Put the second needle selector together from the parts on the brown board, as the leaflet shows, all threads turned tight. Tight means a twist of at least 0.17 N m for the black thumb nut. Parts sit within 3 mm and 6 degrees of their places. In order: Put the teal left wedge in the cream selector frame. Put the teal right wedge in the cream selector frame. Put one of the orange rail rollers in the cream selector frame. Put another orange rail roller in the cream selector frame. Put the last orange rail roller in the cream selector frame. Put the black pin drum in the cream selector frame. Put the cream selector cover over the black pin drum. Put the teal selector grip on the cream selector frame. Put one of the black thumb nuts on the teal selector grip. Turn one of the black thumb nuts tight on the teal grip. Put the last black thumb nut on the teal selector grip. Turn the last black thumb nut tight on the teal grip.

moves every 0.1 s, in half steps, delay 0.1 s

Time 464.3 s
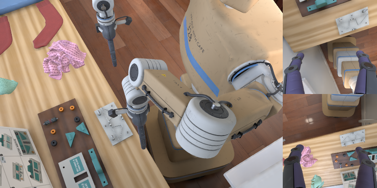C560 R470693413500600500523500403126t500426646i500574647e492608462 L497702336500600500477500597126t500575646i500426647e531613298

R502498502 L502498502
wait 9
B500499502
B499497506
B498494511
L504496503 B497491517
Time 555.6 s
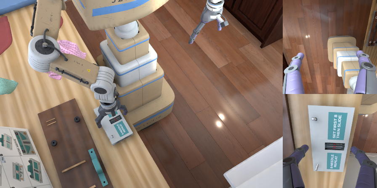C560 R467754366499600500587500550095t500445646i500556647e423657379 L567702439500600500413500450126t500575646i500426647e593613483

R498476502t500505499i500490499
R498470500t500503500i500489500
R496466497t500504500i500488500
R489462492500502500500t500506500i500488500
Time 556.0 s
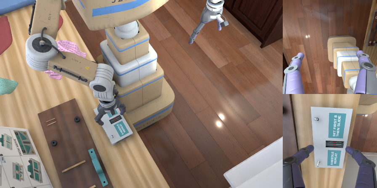C560 R467750365500600500587500550077t500452646i500546646e422655378 L567702439500600500413500450126t500575646i500426647e593613483

R482460485t500508500i500488500e488472500
R475466474t500508500i500488500
R466476465500502500500t500511500i500488500
R461488460t500512500i500495500
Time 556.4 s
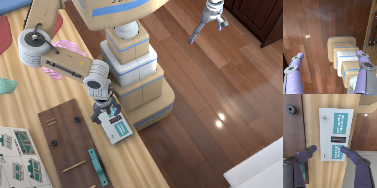C560 R464742362500600500587500549055t500460646i500532647e418649378 L567702439500600500413500450126t500575646i500426647e593613483

R458496456t500512500i500495500
R458498456500502500500t500502500i500494499
R458498456t500507498i500483496
R457498458t500504499i500495499
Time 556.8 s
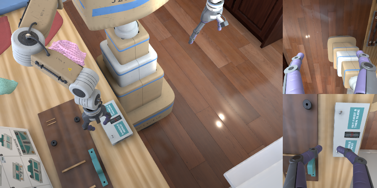C560 R455741352500600500588500548034t500473646i500524647e414649379 L567702439500600500413500450126t500575646i500426647e593613483

R459500458498502500500t500512497i500488496
R465500463t500500501i500509502
R470498470
R473496474500502502500
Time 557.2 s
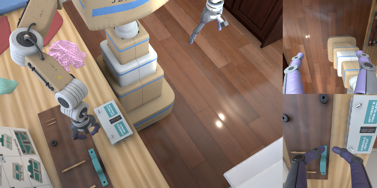C560 R446742342501600500588499547016t500481644i500513644e412649379 L566702439500600500413500450126t500575646i500426647e593613483

R477498477
R480498481
R486498488
R491496493
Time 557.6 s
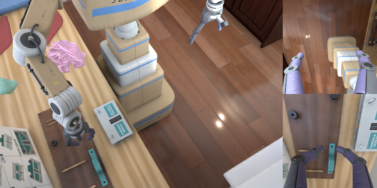C560 R440742336500600501589500546031t500476646i500523646e415650379 L567702439500600500413500450126t500575646i500426647e593613483

R494496497
hold
hold
hold
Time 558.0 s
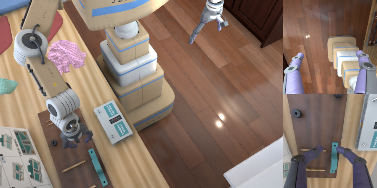C560 R439742335500600501589500546031t500476646i500524646e415650379 L566702439500600500413500450126t500575646i500426647e593613483

hold
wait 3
B502501500
B509504500
B519509501
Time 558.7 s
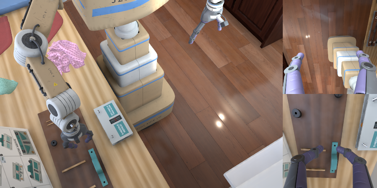C560 R440742334500600500589500546031t500476646i500524646e417650378 L567701438500600500413500450126t500575646i500426647e595613482

R504498503 B528513501
B532515501
B534516501
B531514501
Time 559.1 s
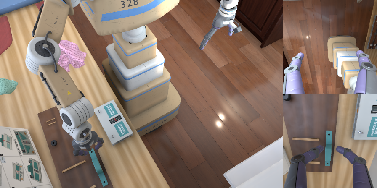C560 R453742325500600501589500546031t500476646i500524646e429650369 L580702430500600500413500450126t500575646i500426647e607613474

B525511501
B516507501
hold
hold
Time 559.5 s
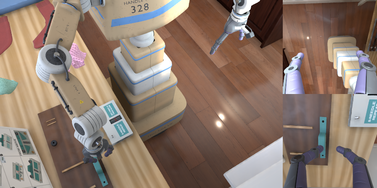C560 R460742320500600500588500547031t500476646i500524646e434650364 L587702425500600500413500450126t500575646i500426647e613613470

hold
hold
hold
hold
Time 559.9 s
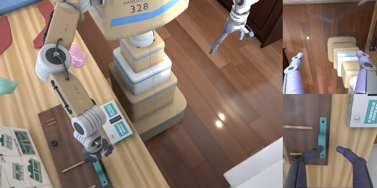C560 R460742320500600501588500547031t500476646i500524646e435650364 L587702425500600500413500450126t500575646i500426647e613613470

hold
R494496501
R486494496
R477496491498502500500
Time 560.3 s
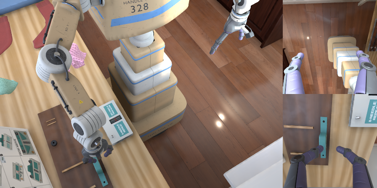C560 R459742320500600500588500547031t500476646i500524646e435650364 L586702425500600500413500450126t500575646i500426647e613613470

R471498488
R479504493
R494510499
hold
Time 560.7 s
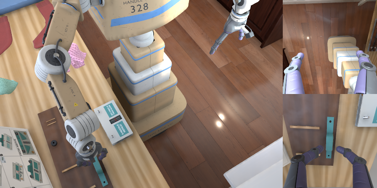C560 R454743317500600500589500546031t500476646i500524646e435652364 L586702425500600500413500450126t500575646i500426647e613613470

hold
R499496504
hold
R499498504
R500506502
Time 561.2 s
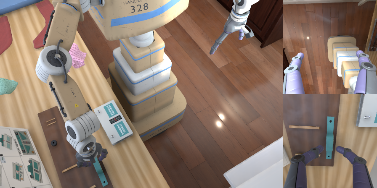C560 R454744317500600500589500546031t500476646i500524646e435652364 L586702425500600500413500450126t500575646i500426647e613613470

R500514502
R502524502
R502528500500502500500
R500528502
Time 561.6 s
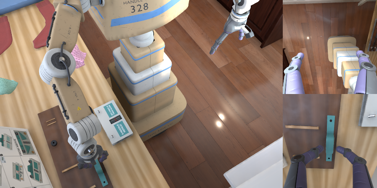C560 R454749317500600500589500545031t500476646i500524646e438656364 L586702425500600500413500450126t500575646i500426647e613613470

R502524502
R499518504
R499510504
R499502504
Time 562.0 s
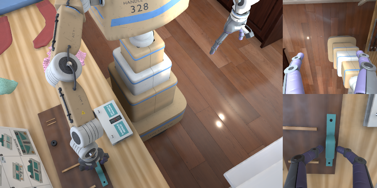C560 R454754316500600500589500545031t500476646i500524646e440659364 L586702425500600500413500450126t500575646i500426647e613613470

hold
hold
Rt500505500i500495500
hold
hold
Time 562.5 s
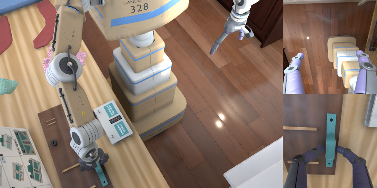C560 R454755316500600500589500545024t500480646i500521647e440660364 L586702425500600500413500450126t500575646i500426647e613613470

Rt500505500i500495500
Ri500495500
Rt500502500i500498500
Rt500507497i500489496
Rt500515493i500477489
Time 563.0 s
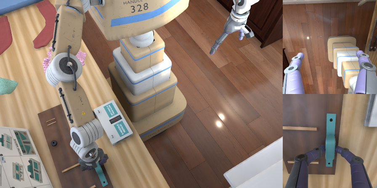C560 R454754316500600500589500545019t500483646i500518647e440660364 L586702425500600500413500450126t500575646i500426647e613613470

Rt500521490i500469484
R501488504
R501476506
R501458508i500470485
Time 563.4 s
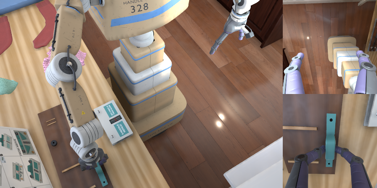C560 R454753316500600500589500545016t500484645i500517646e440660364 L586702425500600500413500450126t500575646i500426647e613613470

R502444514500498500500
R505438539
R511440564500498500500
R516456587500496500500
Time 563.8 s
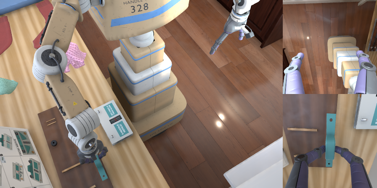C560 R455742322500600499589500546016t500484645i500516646e432652365 L587702425500600500413500450126t500575646i500426647e613613470

R518476603502496500500e446482513
R521486610e462482513
R521492612502498500500e474484511
R520496606
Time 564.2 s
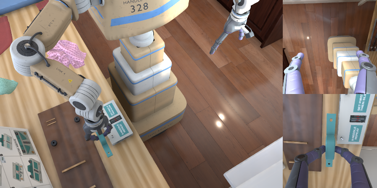C560 R460737346500600498587501549016t500484645i500516646e416645368 L586702425500600500413500450126t500575646i500426647e613613470

R517500599504498499500
R513510581504496499500
R510522556
R508526531
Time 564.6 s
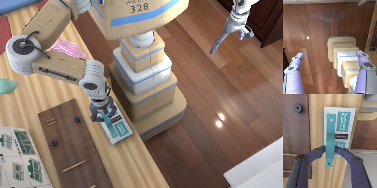C560 R463739361500600499586500550016t500484645i500516646e415646369 L586702425500600500413500450126t500575646i500426647e613613470

R504522515
hold
R500500502
hold
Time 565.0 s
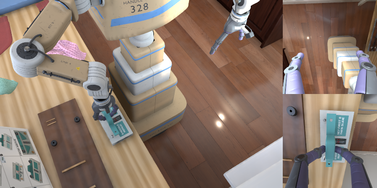C560 R463743364500600500586500550016t500484645i500516646e416649368 L586702425500600500413500450126t500575646i500426647e613613470

hold
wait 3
R502498500
hold
hold
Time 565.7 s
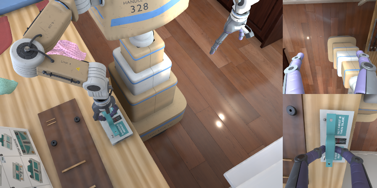C560 R464743363500600500586500550016t500484645i500516646e416649368 L587702425500600500413500450126t500575646i500426647e613613470

hold
R490498497502500502500
R481500491
R481502491502500502500
R485504494
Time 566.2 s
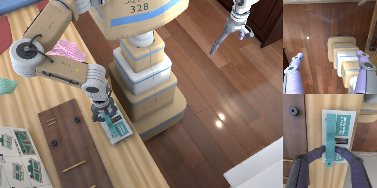C560 R461744362499600501586500550016t500484645i500516646e415650369 L587702425500600500413500450126t500575646i500426647e613613470

R490504497
R498506502
R500510502
R500514502
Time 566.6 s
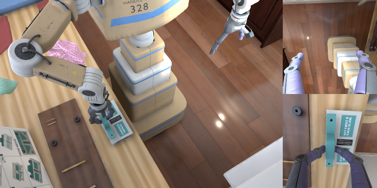C560 R459745361499600502586500550016t500484645i500516646e414650369 L586702425500600500413500450126t500575646i500426647e613613470

R500516502
R501514504
R502508502
R500504502
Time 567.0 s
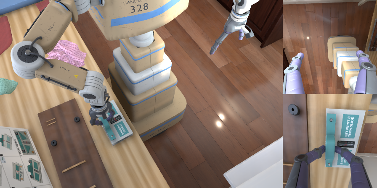C560 R460750361499600502586500550016t500484645i500516646e415653369 L586702425500600500413500450126t500575646i500426647e613613470

hold
hold
hold
R502498502t500510496i500484494
Rt500499500i500499500
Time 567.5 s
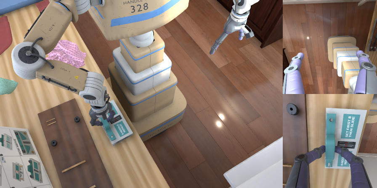C560 R459750361499600502586500550016t500484645i500516646e415653369 L586702425500600500413500450126t500575646i500426647e613613470

Rt500498500i500502500
Rt500496500i500504500
hold
hold
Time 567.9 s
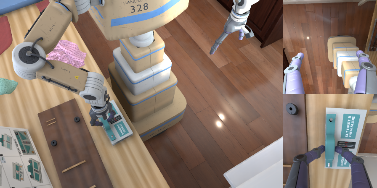C560 R459751361499600502586500550021t500481646i500519646e415653369 L586702425500600500413500450126t500575646i500426647e613613470

Rt500499500
Rt500499500i500501500
Rt500499500i500501500
hold
Rt500499500
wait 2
R500488502t500497500i500503500
R499476504
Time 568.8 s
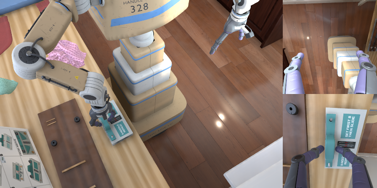C560 R459750361499600502586500550028t500478646i500522646e415653369 L586702425500600500413500450126t500575646i500426647e613613470

R497462504498498500500e498476500
R494450503498492500500
R470450510500482498500
R441460516498472498500
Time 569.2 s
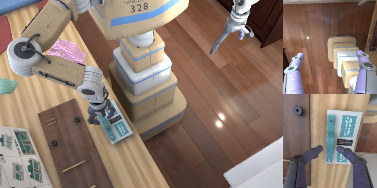C560 R459743361499600500585500553033t500475646i500524646e413648370 L587702425500600500413500450126t500575646i500426647e613613470

R417484519498464500500
R404506523500462500500
R406516523500464500500
R414520522500466502500
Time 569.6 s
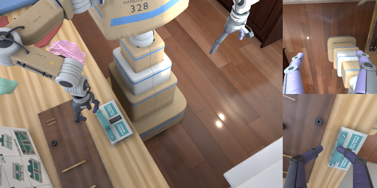C560 R442740365501600500570500572033t500475646i500524646e396649380 L586702425500600500413500450126t500575646i500426647e613613470

R437524518500472502500
R458530510500478502500
R479526505500486502500
R494518503
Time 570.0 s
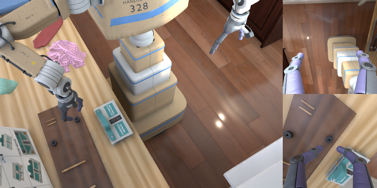C560 R428746368500600500552500585033t500475646i500524646e385652390 L586702425500600500413500450126t500575646i500426647e613613470

R500508502
hold
hold
hold
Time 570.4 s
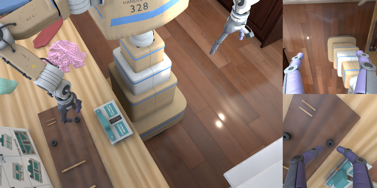C560 R427749368500600500550500586033t500475646i500524646e386653390 L586702425500600500413500450126t500575646i500426647e613613470

R502504502
R503512505
R501520504
R502524502
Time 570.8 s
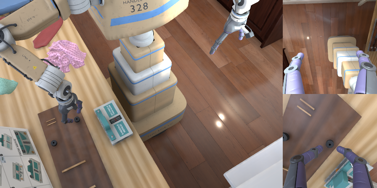C560 R427751369500600500550500586033t500475646i500524646e386653389 L586702425500600500413500450126t500575646i500426647e613613469

R502522502
R502520502
R499514504
R500508502
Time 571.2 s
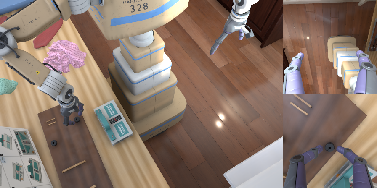C560 R427757369500600500550500586033t500475646i500524646e388655387 L586702425500600500413500450126t500575646i500426647e613613470

hold
R502498502
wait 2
Rt500504500i500495500
hold
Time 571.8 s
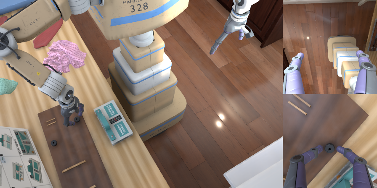C560 R427758369500600500550500586033t500475646i500524646e388655387 L586702425500600500413500450126t500575646i500426647e613613470

Rt500504500
Rt500504500i500495500
Rt500504500i500495500
Rt500499500i500498500
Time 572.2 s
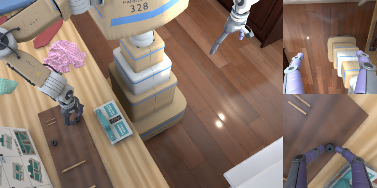C560 R427758369500600500550500586022t500480646i500519647e388655387 L586702425500600500413500450126t500575646i500426647e613613470

Rt500503499i500494498
Rt500507497i500488495
Rt500512496i500485494
R500488502t500511496
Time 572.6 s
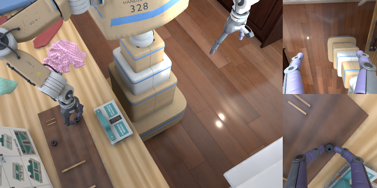C560 R427758369500600500550500586020t500481645i500517646e388655387 L586702425500600500413500450126t500575646i500426647e613613469

R502478502500498500500i500486495
R508464497500494500500
R520452489500490500500
R542448476500486500500
